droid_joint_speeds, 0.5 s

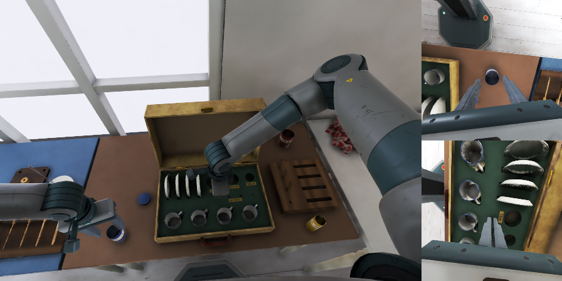R joints 81 17 -125 115 -117 61 18, 422 -58 81, 0 0 -100, 100 0 0, 4. L joints 69 63 -118 137 -133 68 -80, 325 308 102, 0 0 -100, -25 97 0, 64. Torso joints 846. Base. Head -5 53. Camera 130 -5 803, 60 -6 -80, -9 -100 0

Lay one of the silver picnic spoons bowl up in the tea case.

[0.01, 0.00, -0.02, 0.00, -0.03, -0.03, 0.03, 1.00, 0.00, 0.00, 0.00, 0.00, 0.00, 0.00, 0.00, 0.50, 0.000, 0.000, 0.000, 0.000, 0.00, 0.00]
